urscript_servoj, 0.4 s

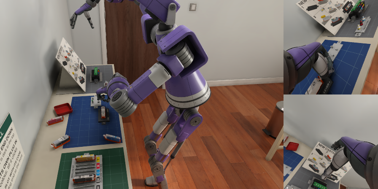R joints 10 117 22 104 103 -59 26, 479 -369 429, 0 0 -100, 100 0 0, 96, tips 15 -12 123, 21 106 124, 4 106 125, -13 107 122. L joints 72 14 -96 105 12 -69 70, 377 -120 30, 5 -3 -100, -83 55 -6, 0, tips 18 -39 106, 19 -52 107, 6 -45 64, -10 -42 58. Torso joints 480. Base. Camera 360 1001 773, -16 -84 -52, -98 17 4
servoj([0.1712, 2.0364, 0.3791, 1.8067, 1.7974, -1.0322, 0.4457]) # right
rq_move(0) # right
set_thumb([0.015, -0.012, 0.123]) # right
set_index([0.021, 0.106, 0.124]) # right
set_middle([0.004, 0.106, 0.125]) # right
set_ring([-0.013, 0.107, 0.122]) # right
servoj([1.2509, 0.2529, -1.6805, 1.8395, 0.2178, -1.1958, 1.2222]) # left
rq_move(255) # left
set_thumb([0.018, -0.039, 0.106]) # left
set_index([0.019, -0.052, 0.107]) # left
set_middle([0.006, -0.045, 0.064]) # left
set_ring([-0.010, -0.042, 0.058]) # left
set_torso([0.480])
set_base([0.000, 0.000, 0.0000])

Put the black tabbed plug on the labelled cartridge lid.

servoj([1.1125, 0.1803, -1.6479, 1.8866, 0.0374, -1.5765, 1.5087]) # left
set_thumb([0.018, -0.042, 0.104]) # left
set_index([0.019, -0.049, 0.106]) # left
set_middle([0.006, -0.044, 0.065]) # left
